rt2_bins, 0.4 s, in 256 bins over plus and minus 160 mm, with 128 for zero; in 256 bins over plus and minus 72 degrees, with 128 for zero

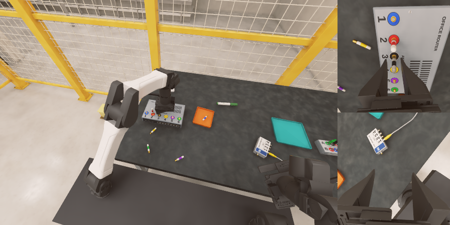R 237 -370 184, 49 -21 -85, -81 -48 -35, 75. L 485 184 84, -1 0 -100, 100 9 -1, 27. Camera 27 17 699, 59 14 -79, 22 -98 0

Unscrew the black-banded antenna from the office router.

0 128 128 128 128 128 128 0 130 126 128 128 127 46 199
